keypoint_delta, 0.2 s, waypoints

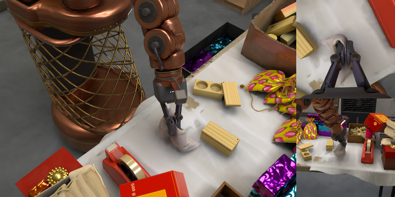R 64 583 380, 12 86 -49, -97 0 -24, 2. Camera 1413, 0 77 64, 100 0 0

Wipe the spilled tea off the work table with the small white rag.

R500500500496500499504500501
